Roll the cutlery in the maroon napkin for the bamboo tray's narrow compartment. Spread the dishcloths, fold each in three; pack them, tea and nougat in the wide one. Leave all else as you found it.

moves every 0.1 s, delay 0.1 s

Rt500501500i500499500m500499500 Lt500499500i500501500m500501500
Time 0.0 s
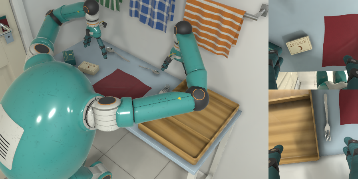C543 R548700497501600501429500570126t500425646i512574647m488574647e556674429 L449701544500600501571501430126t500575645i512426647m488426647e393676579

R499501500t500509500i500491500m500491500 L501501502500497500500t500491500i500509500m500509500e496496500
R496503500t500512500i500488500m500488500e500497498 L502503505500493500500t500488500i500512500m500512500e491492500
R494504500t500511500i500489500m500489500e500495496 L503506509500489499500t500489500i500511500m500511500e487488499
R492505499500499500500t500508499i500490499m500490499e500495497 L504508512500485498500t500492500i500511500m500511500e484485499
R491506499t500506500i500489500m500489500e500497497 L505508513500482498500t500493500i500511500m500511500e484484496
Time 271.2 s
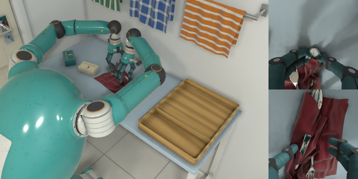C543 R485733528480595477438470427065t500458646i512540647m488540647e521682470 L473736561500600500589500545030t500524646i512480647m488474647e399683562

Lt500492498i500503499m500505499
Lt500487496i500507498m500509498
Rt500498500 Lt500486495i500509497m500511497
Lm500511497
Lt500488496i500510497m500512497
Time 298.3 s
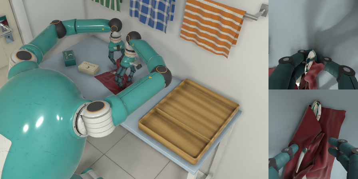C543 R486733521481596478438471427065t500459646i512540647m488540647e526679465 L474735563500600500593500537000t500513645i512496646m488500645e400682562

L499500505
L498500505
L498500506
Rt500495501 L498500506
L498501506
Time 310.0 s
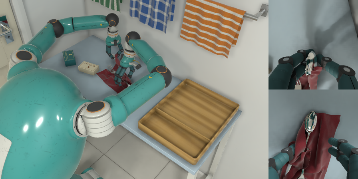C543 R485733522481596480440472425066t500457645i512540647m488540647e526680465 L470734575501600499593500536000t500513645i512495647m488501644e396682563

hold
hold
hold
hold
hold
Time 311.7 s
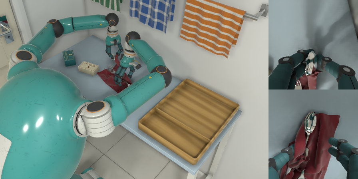C543 R485733522481596480440472425066t500458646i512540647m488540647e526680465 L469734576500600499593500536000t500513645i512495647m488501644e396682563

L496500508
L497500508
L497500508
L497500507
L497500507
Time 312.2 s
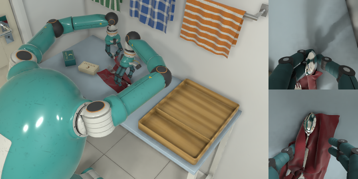C543 R485733522481596480440472425066t500458646i512540647m488540647e526680465 L468734578500600499593500537000t500513645i512495647m488501644e396682563

L496500508
L496500509
L496500509
L496499509
L495499509
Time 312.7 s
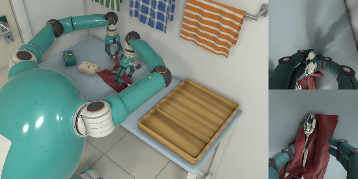C543 R485733522481596480440472425066t500458646i512540647m488540647e526680465 L468734579501600499593500536000t500513645i512495647m488501644e395682563

L495500509
L495500510
Rt500503500 L500500500500500500500
L500500499501500500500
hold
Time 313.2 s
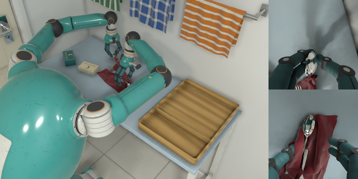C543 R485733522481596480440472425066t500458646i512540647m488540647e526680465 L468734580501600499593500536000t500513645i512495647m488501644e395682563

hold
hold
Rt500501501
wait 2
L499500502501499501500
R502510495t500500501
hold
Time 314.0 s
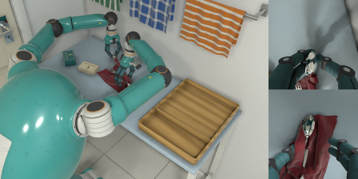C543 R485733522481596480439472426065t500459645i512540647m488540647e526680465 L468734579500600500593500537000t500513645i512495647m488501644e395682563

R502511495
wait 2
R501512494t500499501
hold
L499500503
Rt500499501 L498500505
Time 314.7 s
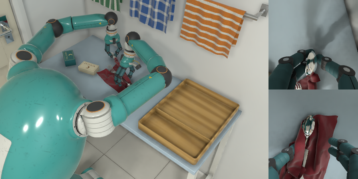C543 R485733522481596480439473425065t500459645i512540647m488540647e526680464 L468734579500600500593500537000t500513645i512495647m488501644e395682563

L497500507
L497500507500499500500
Rt500498501 L496500507
L496500508501499501500
L496500508501498501500
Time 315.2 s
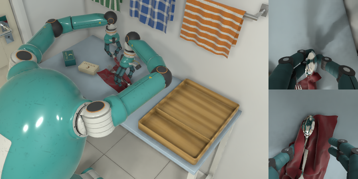C543 R485733522481596481439473425065t500459645i512540647m488540647e527680464 L467734580501600499593500537000t500513645i512495647m488501644e395682563

L497500507
R502512495 L496500508
L497500506
L498501505500499500500
L498501505
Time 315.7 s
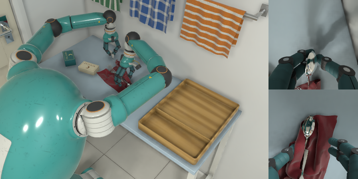C543 R485733522481596480439473425065t500459645i512540647m488540647e527680464 L465734583500600500592500539000t500513645i512495647m488501645e394681563

L497500506
L497500506
Rt500497502 L497500506500499500500
L498500506
L497500506501499501500
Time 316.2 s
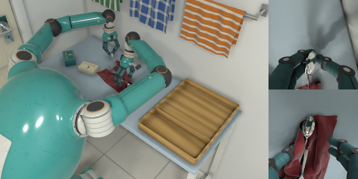C543 R485733522481596480439473425065t500459645i512540647m488540647e527680464 L464734585500600500592500540000t500513645i512495646m488501645e393681563

Rt500497501 L497500506501499501500
L497500507
Rt500496501 L497500508500498500500
L496500508
L498501504t500483492i500514493m500510495
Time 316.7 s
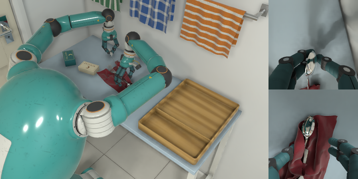C543 R485733522481596480439473425065t500459646i512540647m488540647e527680464 L463733587500600500591500542000t500513645i512495646m488501645e393681564

L498501504t500485493i500513494m500508496
Rt500496501 L498501505500499500500
Rt500496500 L498500505t500483492m500509495
Rt500495500 L499500504t500484493
L499500504t500483492i500514493
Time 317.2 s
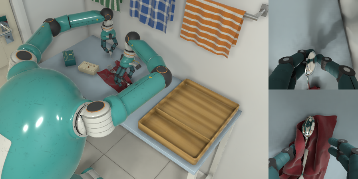C543 R485733522481596480439473426065t500459646i512540647m488540647e527680464 L461734590500600500590500543000t500514645i512495647m488501645e392681564

L498500505500499500500t500481491i500516492m500511494
L498500505t500479489i500517491m500513493
L498501505501499501500t500478489i500518491
L498501504t500480490i500516492m500512493
L500500502500500500500t500485493i500512495m500509496
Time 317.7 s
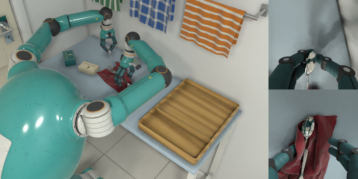C543 R485733522481596480439473426065t500458645i512540647m488540647e527680464 L460733592500600500590500544000t500513645i512495646m488501645e391681564

hold
Rt500495502 Li500513494
Lm500509495
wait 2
L501501501
hold
L501501500
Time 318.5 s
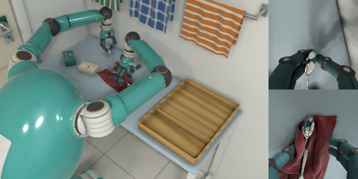C543 R485733522481596480439473426065t500458646i512540647m488540647e527680464 L460733592500600500590500544000t500514645i512495647m488500645e391681564

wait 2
Rt500494501 L501501501
L500501503500499500500
L498500504
L496500505500499500500
L496500505
L497500505500498500500t500483492i500514493m500510495
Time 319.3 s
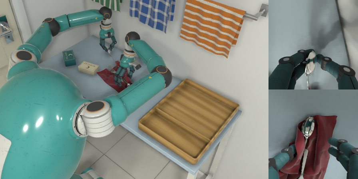C543 R485733522481596480439473426065t500458646i512540647m488540647e527680464 L459733593500600500589500545000t500514645i512495647m488501645e391681564

L496500506t500481491i500516492m500512494
L496499505499499500500t500484493i500513494m500509495
L496499505499499500500m500510495
L497499505500498500500t500481490i500516492m500512493
L497499505t500478489i500518491m500514492
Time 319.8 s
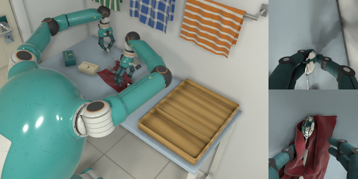C543 R485733522481596480439473426065t500458646i512540647m488540647e527680464 L457733595500600499588500548000t500514645i512495647m488501645e390680564

L497499504500498500500i500517491
L497499504500498500500t500485493i500512494m500509495
L497499504500498500500
L497498504500498500500
L496498504500497501500
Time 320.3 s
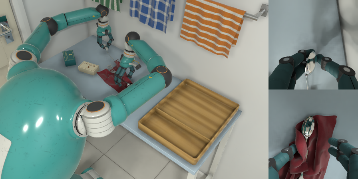C543 R485733522481596480439473426065t500458646i512540647m488540647e527680464 L454732598500600500586500551000t500514645i512496646m488500645e388680564

L496498504
Rt500494500 L496498503500498500500t500484493m500510495
L496497503500497500500t500481491i500515493m500512494
L496497503500497500500t500479490i500516492m500514493
Rt500494501 L497497503499498500500t500478489i500517492m500515492
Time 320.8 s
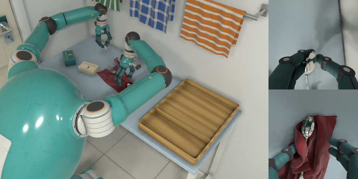C543 R485733522481596480439473426066t500458645i512540647m488540647e527680464 L452731599500600500583500555000t500513645i512496646m488500645e387679564

L498497501499498500500t500484492i500512494m500511494
L498497501t500485493m500510495
L499498501500499500500i500511495
L500500501
hold
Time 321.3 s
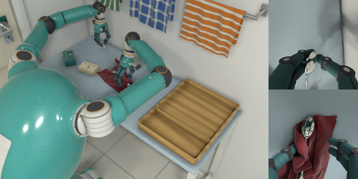C543 R485733522481596480439473426065t500458645i512540647m488540647e527680464 L450729600500600500581500558000t500514645i512496646m488500645e386678564

hold
Rt500494502
hold
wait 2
R501508496496502501500
R501504496497502500500t500493501
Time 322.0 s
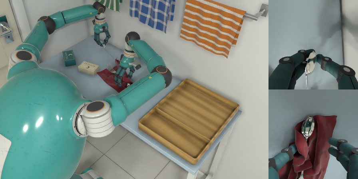C543 R485733522481596480439473426065t500458646i512540647m488540647e527680464 L450729600500600500581500558000t500514645i512496646m488500645e386678564

R501498496498501498500t500494501
R501492498499501497500
R500488499501501497500t500499500
R500486500502501497500t500504499
R501487500503501497500t500506499
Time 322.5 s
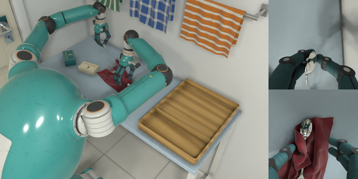C543 R485730520485597481436476427071t500452647i512540647m488540647e527677464 L451729600500600500581500558000t500514645i512496646m488500645e386678564

R501488500504500497500
R502488500504500496500
R503488501504500496500
R504489501505500496500
R504490500505500496500 Lm500511494
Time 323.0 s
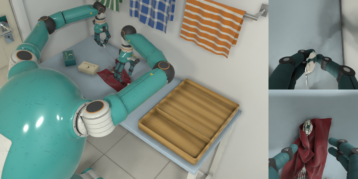C543 R486723521492599488434486426066t500458646i512540647m488540647e528672462 L451729600500600500581500558000t500514645i512496646m488500645e386678564

R504492501504500497500
R504493501503500497500
R504494501502500497500
R503496500502500498500
hold
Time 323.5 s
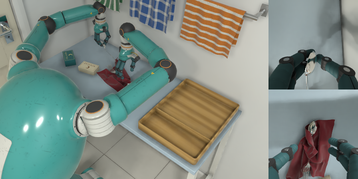C543 R489718521498600495434495425066t500458646i512540647m488540647e529668460 L451729600500600500581500558000t500514645i512496646m488500645e386678564

hold
hold
hold
R498503502t500508500i500492500m500492500
R496505503500499500500t500512500i500488500m500488500
R495508504501499500500t500512500i500488500m500488500
